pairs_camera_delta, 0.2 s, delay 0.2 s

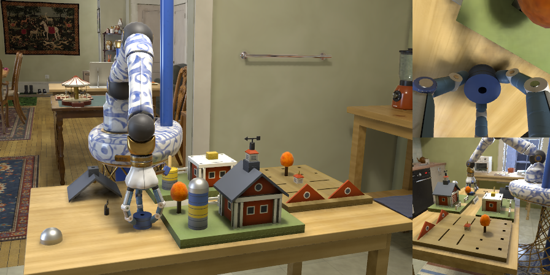R -177 219 1259, -2 98 21, 30 20 -93, 43, tips 0 -29 145, 26 16 146, -26 15 146. Base. Camera 488, 2 -98 -21

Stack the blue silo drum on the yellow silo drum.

position x=+2 y=-29 z=+6 grip=-15 thumb thumb_x=+0 thumb_y=+32 thumb_z=-18 index index_x=-39 index_y=-24 index_z=-27 middle middle_x=+39 middle_y=-23 middle_z=-27 | base forward=+0 left=+0 turn_left=+0.0
